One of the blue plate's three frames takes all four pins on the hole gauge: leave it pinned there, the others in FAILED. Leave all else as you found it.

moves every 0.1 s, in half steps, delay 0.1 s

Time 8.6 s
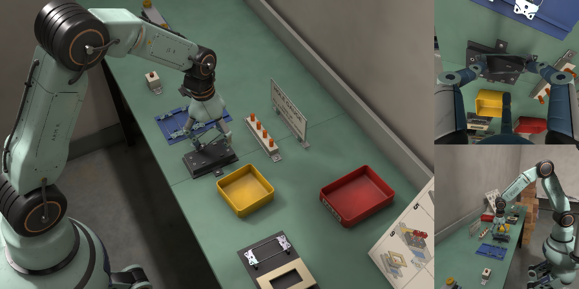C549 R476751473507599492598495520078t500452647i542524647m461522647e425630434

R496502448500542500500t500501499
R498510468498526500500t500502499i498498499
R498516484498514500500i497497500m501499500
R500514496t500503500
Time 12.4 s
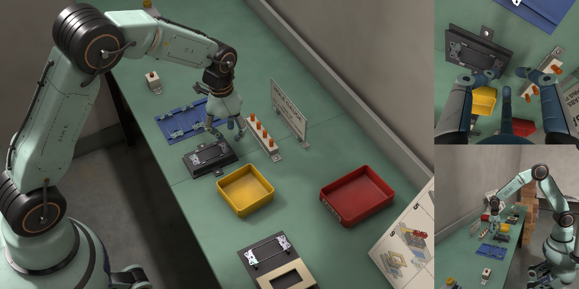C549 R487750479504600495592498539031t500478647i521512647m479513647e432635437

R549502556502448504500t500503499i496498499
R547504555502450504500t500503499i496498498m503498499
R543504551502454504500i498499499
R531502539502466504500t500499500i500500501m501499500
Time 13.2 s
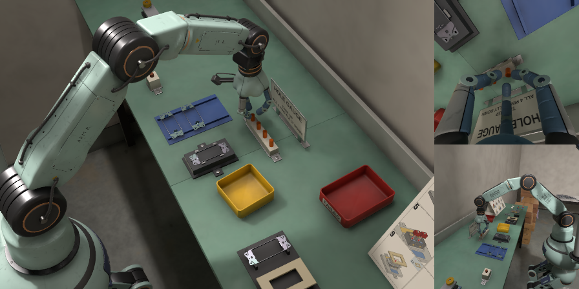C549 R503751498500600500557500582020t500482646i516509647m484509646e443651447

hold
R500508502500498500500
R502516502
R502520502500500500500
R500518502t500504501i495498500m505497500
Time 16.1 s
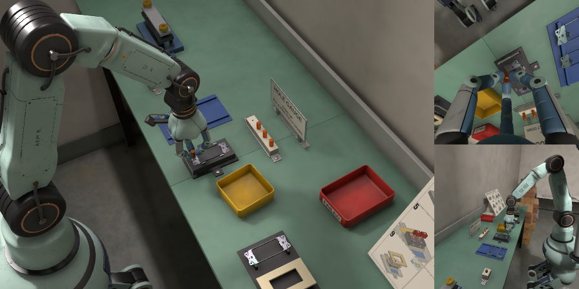C549 R463748461500600500556500583008t500487646i510506646m490506646e416622423

hold
R500500500
hold
R502502500
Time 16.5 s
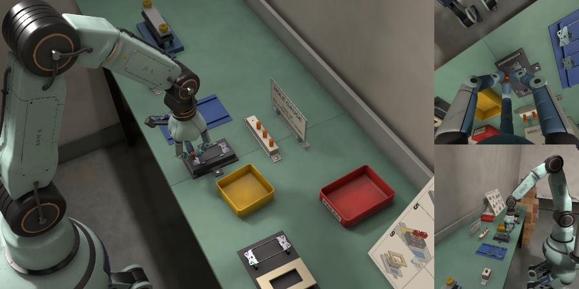C549 R462749461500600500556500583008t500487646i510506646m490506646e416623423

R502504502
R500508502
R500510500
R500512500
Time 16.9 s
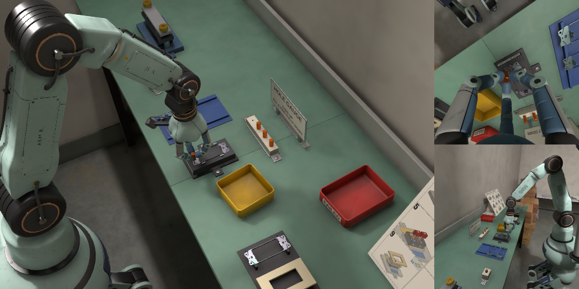C549 R462750461500600500556500583008t500487646i510506646m490506646e417623424

R500512500
R500512500
R500512500
R500512500i495496497
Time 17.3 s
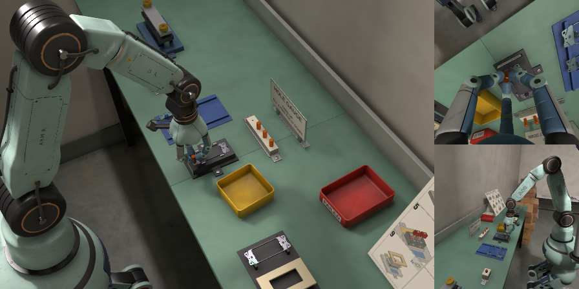C549 R463753461500600500556500583008t500487646i510506646m490506646e418624425

R500512500
hold
hold
hold
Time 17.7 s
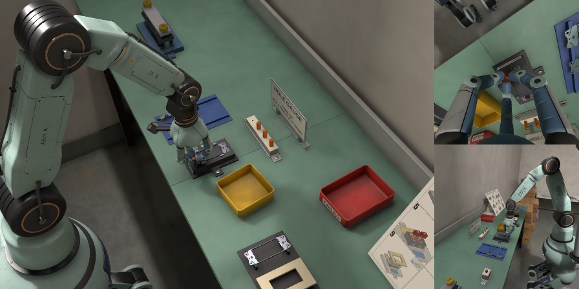C549 R463754461500600500556500583008t500487646i510506646m490506646e419625426

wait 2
Rt500504498i496497498m505497497
R500500500500498500500t500501499i499499499m502499499
Rt500499500i501501500m499501500
Rt500497500i503502500m497502500
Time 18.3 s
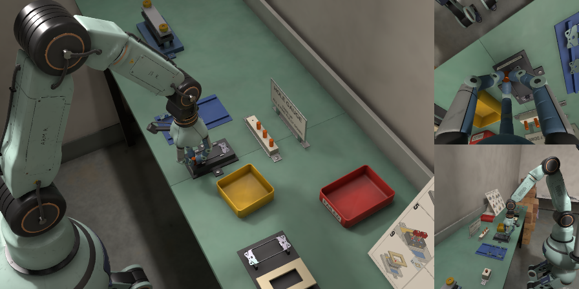C549 R463755461500600500556500583009t500487646i511506646m490506646e419625426

Rt500496500i503502500m496502500
R500498500
R500486500i502501500m497501500
R502472502m498501500
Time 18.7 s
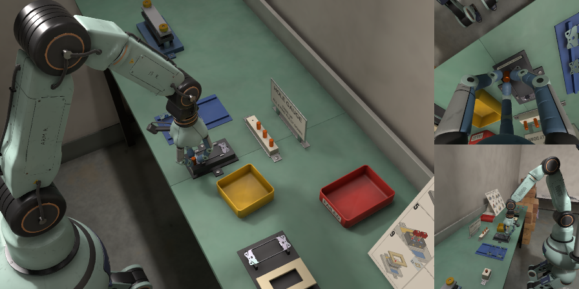C549 R463754461500600500556500583017t500483646i514508646m486508646e419625426

R511472507500498500500i501501500
R524478515500496500500
R546492531500492500500
R568502544500490500500
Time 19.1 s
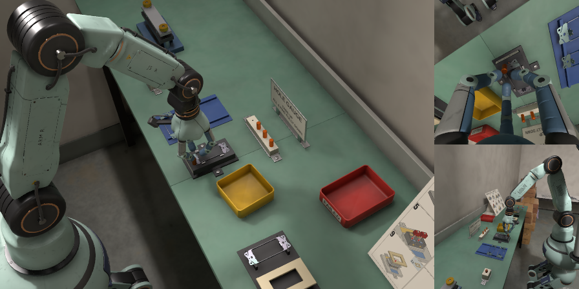C549 R465749463500600500554500584019t500482646i515509646m484509646e418624425

R583506556500488500500
R592506561500486500500
R594506561500486498500
R592508559500486498500
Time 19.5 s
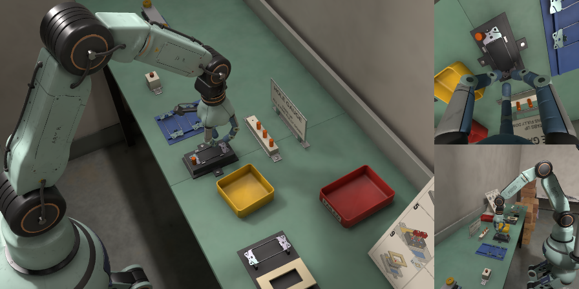C549 R482750474499600500546501589019t500482646i515509646m484509646e429632433

R590508560502486498500
R583506554502486498500
R564504543502490498500
R539502525502494498500
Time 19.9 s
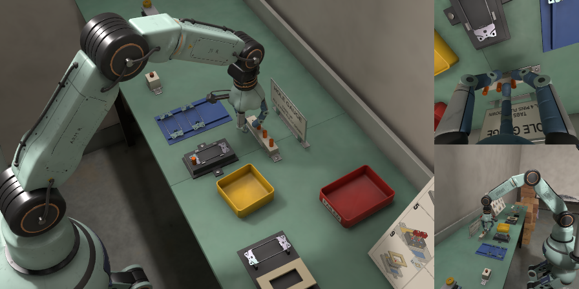C549 R501751487500600500537501593019t500482646i515509646m484509646e441645442

R520500512
hold
R500500502500500500500
hold
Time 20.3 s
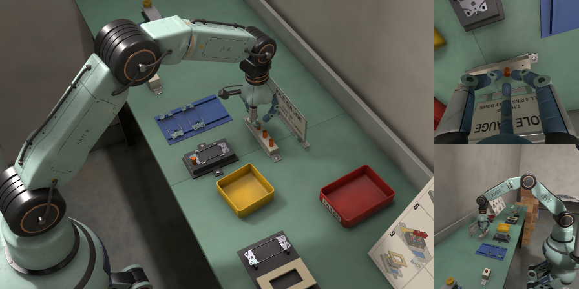C549 R507752490500600500534500594020t500482646i515509646m484509646e444649444

hold
R500514500
R498528500t500505500i496498500m504498500
R500522500
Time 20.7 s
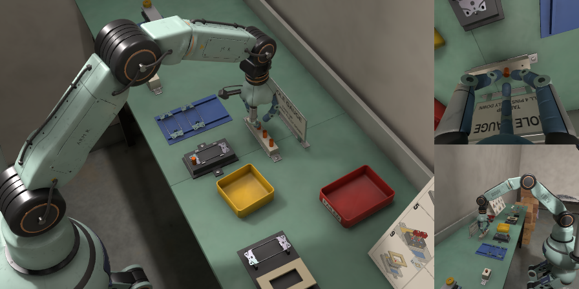C549 R507753490500600500534500594020t500482646i515509646m484509646e445650444

R500508500t500505500i496498500m504498500
Rt500504500i496497500m504498500
Rt500502499i497498499m503498499
Rt500503498i496497497m504497497
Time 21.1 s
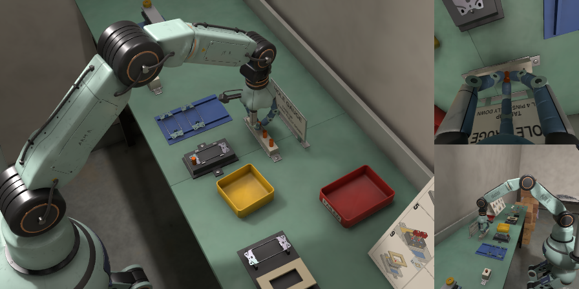C549 R507756490500600500534500594010t500488647i511507647m488507647e445651445

R500498500i496497497
R500480500m504498498
R498462500
R487454495
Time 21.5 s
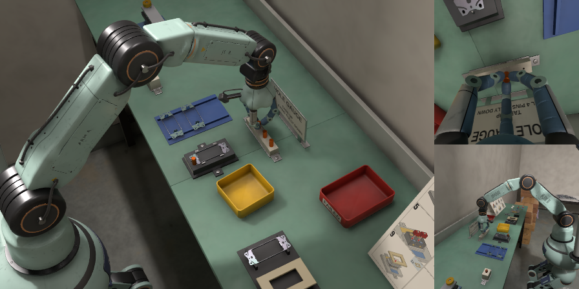C549 R507754490500600500534500594009t500488646i511506646m489506646e445650444

R474456487
R448474472
R423492461
R401498452
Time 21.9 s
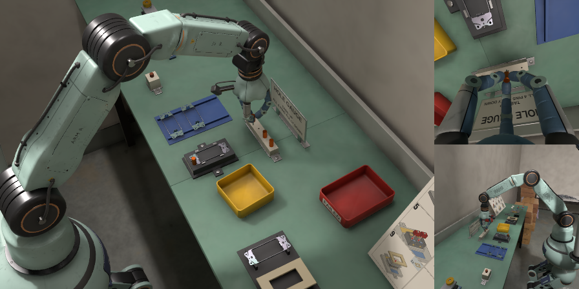C549 R501746487500600500534500594009t500488646i511506646m489506646e439643440

R393500447t500504498
R386500441i495497497m505498497
R390500443m505497497
R403500451t500504498
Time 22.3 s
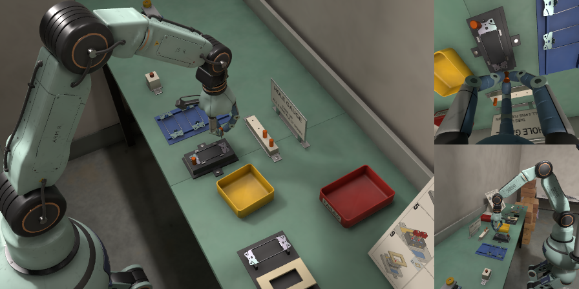C549 R478746476501600501534499594008t500488646i511506646m489506646e425629431

R418504460
R446512474
R474520489
R494516497i496497498m504498498
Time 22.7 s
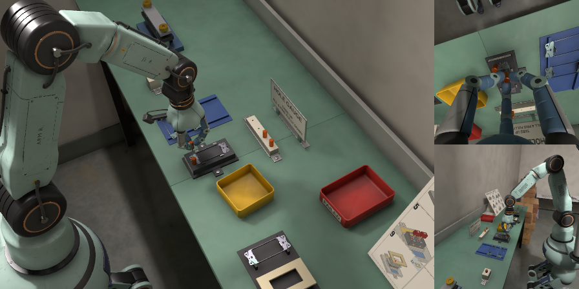C549 R461747467501600500534499594008t500488646i510506646m489506646e415623424

Rt500503499i497498499m503499499
R500500500
hold
hold
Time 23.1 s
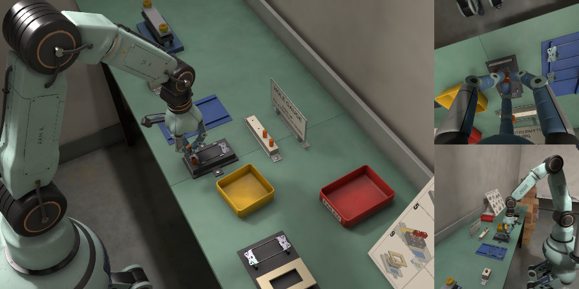C549 R460749467500600500534500594009t500488646i511507646m489506646e416623425

R500504500
R500508500
R500510500
R500510500
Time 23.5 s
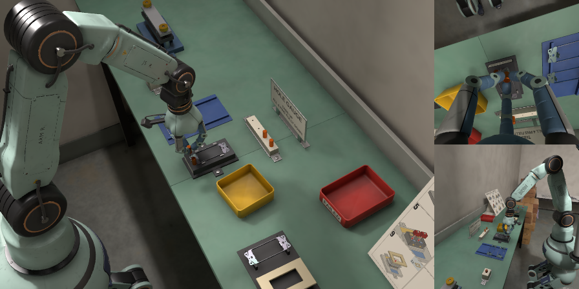C549 R460750467500600500534500594009t500488646i511507646m489506646e416623425

R500510500
R502510500
R502510500
R500510500
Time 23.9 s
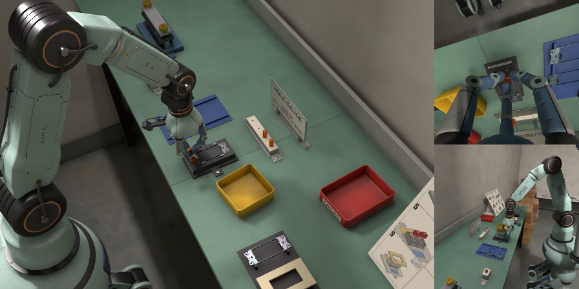C549 R460752467500600500534500594009t500488646i511507646m489506646e417624427

R498510500
R500510500
hold
R500502500
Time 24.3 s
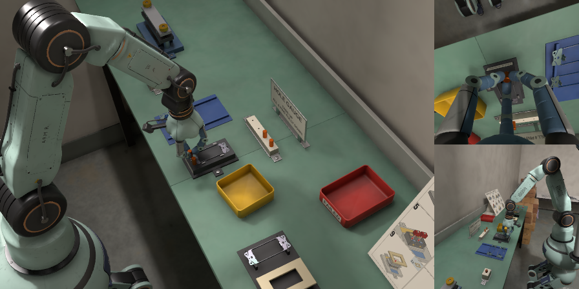C549 R460754466500600500534500594009t500488646i511507646m489506646e419625428

hold
hold
Rt500501499i498499499m501499499
R500500500500498500500t500501500i499500500m501500500
Rt500498500i502501500m498501500
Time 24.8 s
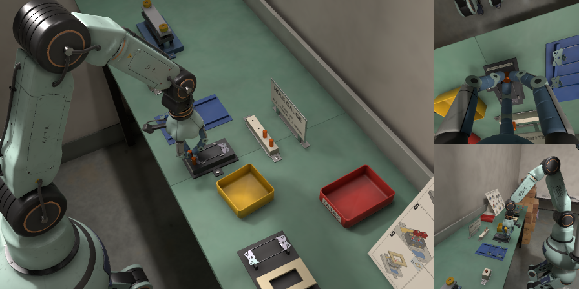C549 R460754467500600500534500594009t500488646i511507646m489506646e419625428

Rt500496500i504502500m496502500
Rm497502500
R500498500t500497500
R500486500m499501500
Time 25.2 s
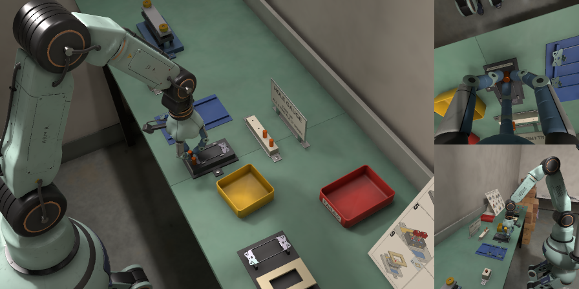C549 R460754467500600500533500594016t500484646i514508646m486508646e419625428

R502474502t500499500i501500500
R513472505500502500500m499500500
R529480509500504500500t500499500
R557492517500508500500
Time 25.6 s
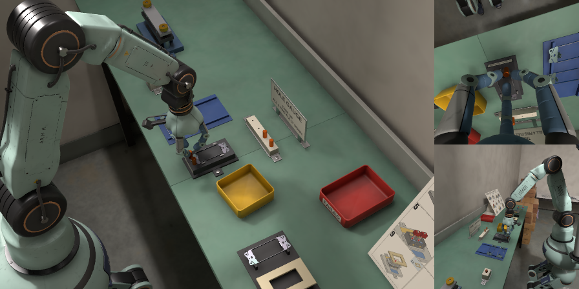C549 R461750467500600500534500594019t500483646i515509646m485509646e417624426

R580502525500512500500
R596506529500514500500
R605508532500514500500
R607508531500516500500
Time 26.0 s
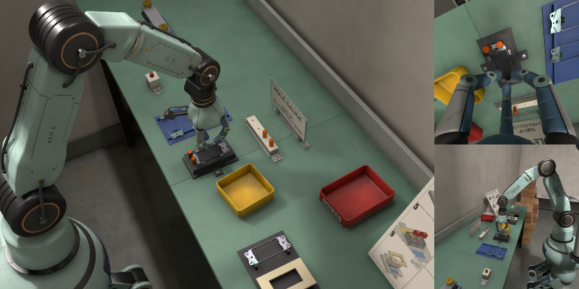C549 R476749472500600500541500591019t500482646i515509646m485509646e425629431

R605506532500516498500
R603506532500516498500
R596506529502514498500
R571506522502510498500
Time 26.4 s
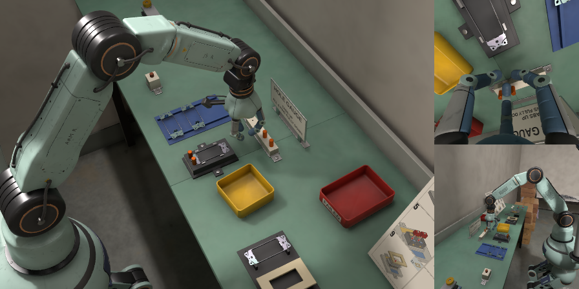C549 R499751479499600499552501586019t500482646i515509646m485509646e439641438

R544504515500506498500
R521502508500504498500
R506500501
hold
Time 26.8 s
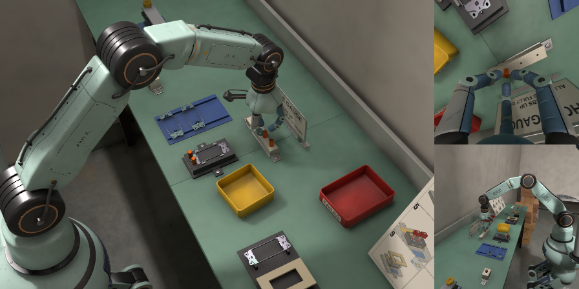C549 R510752482500600500556501583019t500482646i515509646m485509646e446649440

hold
R500514500
R500526498
R500520498t500504500i496498500m504498500
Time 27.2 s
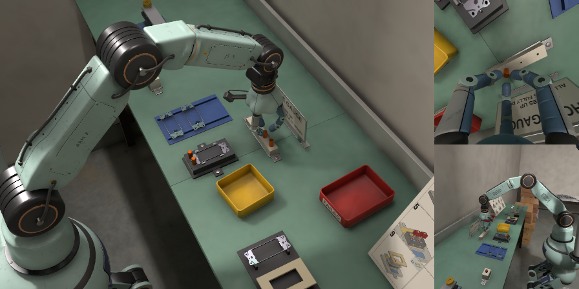C549 R510753482500600500556500583019t500482646i515509646m485509646e446649440

hold
Rt500504500i496498500m504498500
R500500500t500504500i496498500m504498500
Rt500502500i498499500m502499500
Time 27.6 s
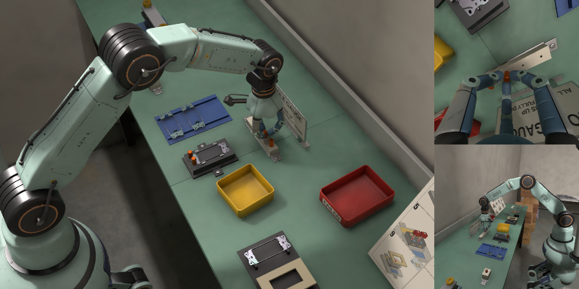C549 R510755482500600500556500583012t500486646i512507647m488507646e446650441

Rt500502499i496497498m504498498
Rt500504498i493496496m506496496
hold
R500492500t500505498i492496496m507496497
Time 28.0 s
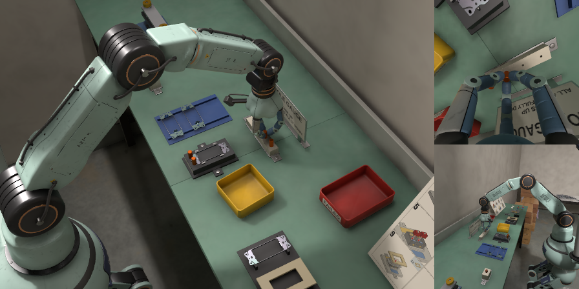C549 R510755482500600500556500583009t500487646i511506647m489506646e446650441

R500474500
R492460497
R477460491i493496497
R453474482
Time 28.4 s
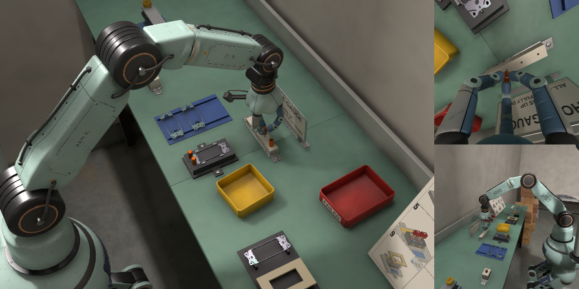C549 R510751482500600500556500583008t500487646i510506646m489506647e445647440

R428488471
R411498463
R407500463
R424504471
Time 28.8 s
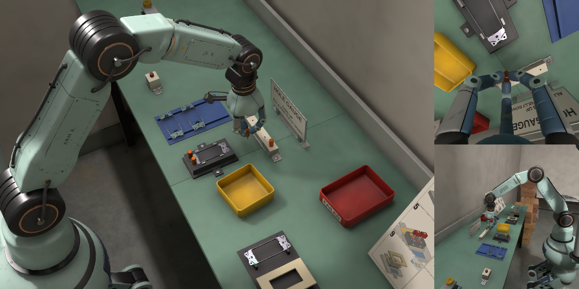C549 R496747476501600500557500583008t500487646i510506647m490506647e435637435

R455510481
R483512492
hold
hold
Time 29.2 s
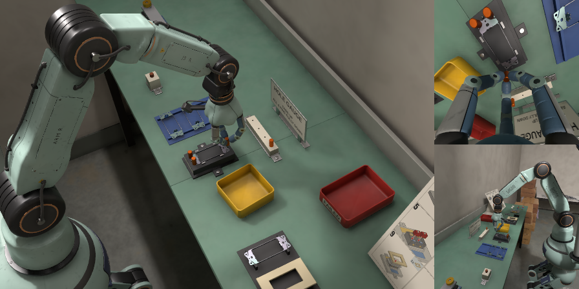C549 R485749471501600500556500583008t500487646i510506647m490506647e429631431

hold
R500502500
R500506500
R500510502
R500510502
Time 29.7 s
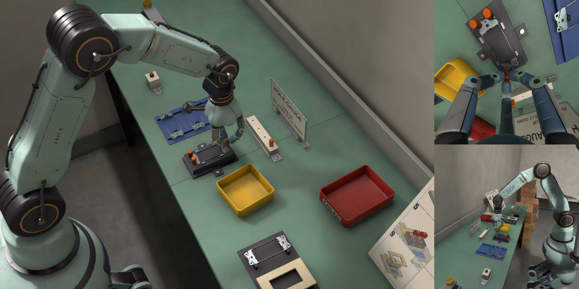C549 R485749471500600500556500583008t500487646i510506647m490506647e429632432

R500512500
R500512500
R500512500
R500512500
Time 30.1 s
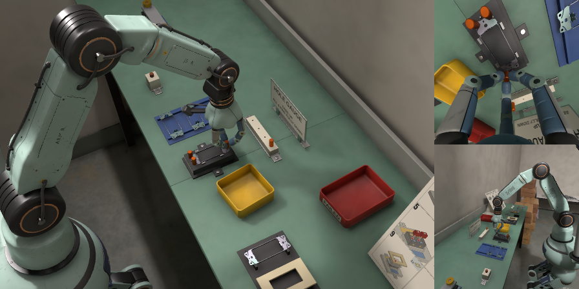C549 R484752472500600500556500583008t500487646i510506647m490506647e431633433

R500512500
R500510500
R500508500
hold
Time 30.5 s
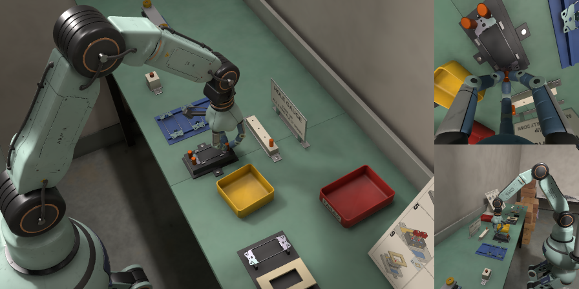C549 R484754472500600500556500583008t500487646i510506647m490506647e432634433

R500500500
hold
hold
hold
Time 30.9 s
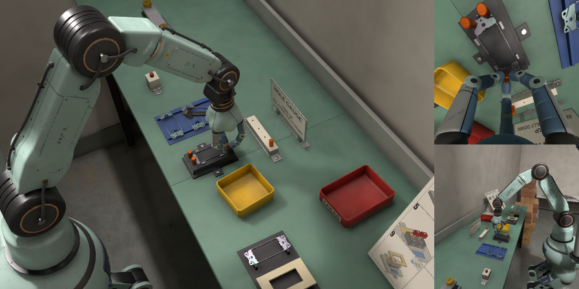C549 R485754472500600500556500583008t500487646i510506647m490506647e432634433

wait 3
R500500500500498500500i495497497m505497497
Rt500502499i498499499m502499499
Rt500499500i501500500m499500500
Rt500497500i502501500m497501500
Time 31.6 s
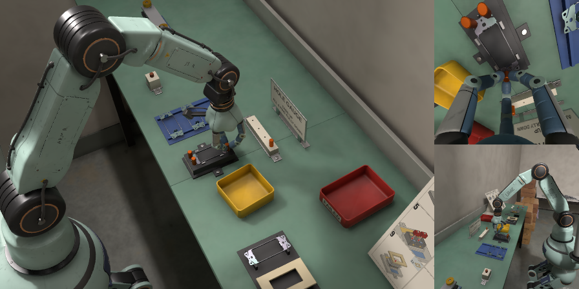C549 R484754472500600500556500583009t500487646i511506647m489506647e432634433

Rt500495500i504502500m496502500
R500498500
R500486500t500498500i503502500m497502500
R502472500
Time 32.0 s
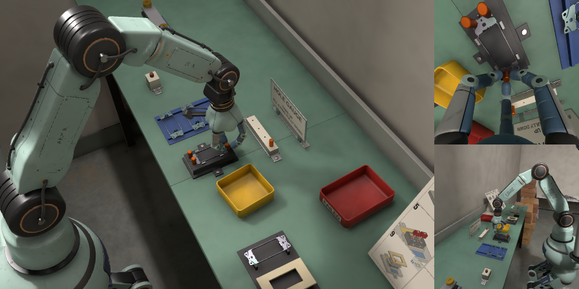C549 R484754472500600500556500583017t500483647i514508647m486507647e432634433

R514472500500504500500
R532482502500508500500m500501500
R559496505500514502500
R585506506500522500500
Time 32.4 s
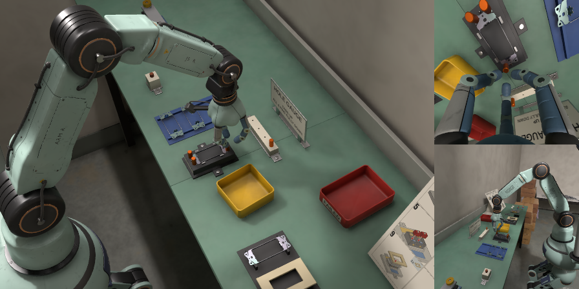C549 R488749472500600500558500581020t500482646i516509647m484509647e431633432

R600512508500526500500
R597512506500526500500
R575508505500520498500
R549504504502512498500
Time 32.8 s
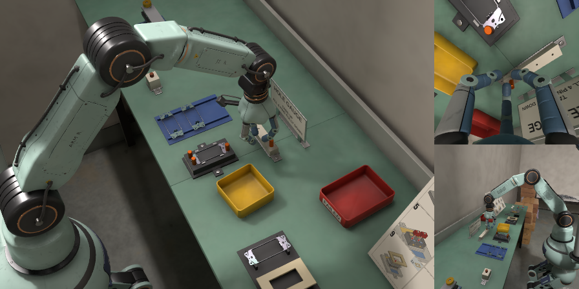C549 R508751473499600500572501570020t500482646i516509647m484509647e443644436

R522502501502506498500
hold
hold
hold
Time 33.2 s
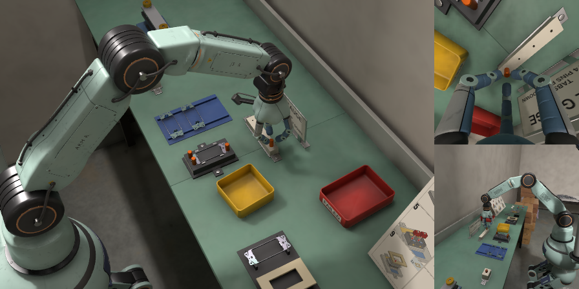C549 R514752474500600500576500565020t500482646i516509647m484509647e447648436

R500508500
R500514500
R500518502
R500518502
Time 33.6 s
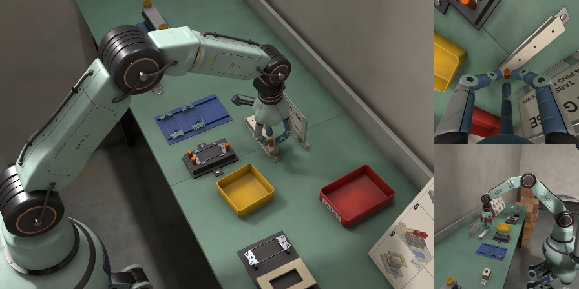C549 R514753474500600500576500565020t500482646i516509647m484509647e447648437

R500512500
hold
hold
Rt500505500i495497500m504497500
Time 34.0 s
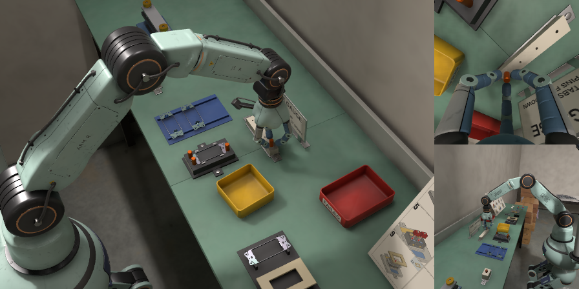C549 R514756474500600500576500565020t500482646i516509647m484509647e448649437

hold
Rt500505500i495497500m505497500
Rt500501500i498499499m501499499
Rt500503498i494497497m505497497
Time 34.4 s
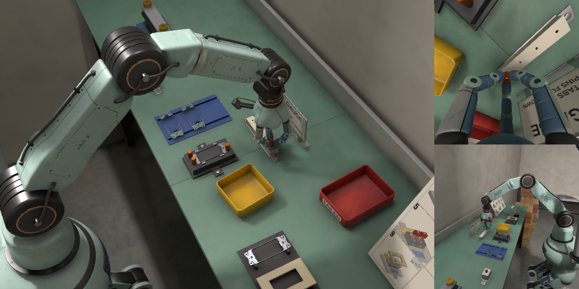C549 R514756474500600500576500565010t500487647i511506647m488507647e448649437

Rt500505497i492496495m507496496
R500498500
R500484500i494496497m506497497
R498468500
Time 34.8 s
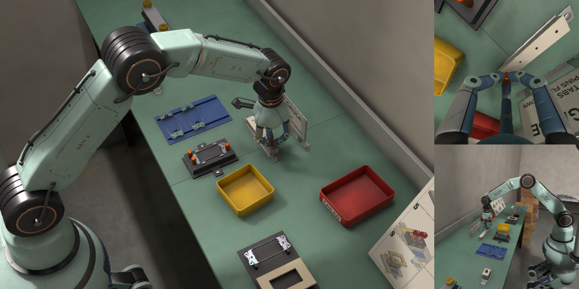C549 R514755474500600500576500565008t500488646i510506646m489506646e448649437

R490462501
R476464503
R452476506
R430492507
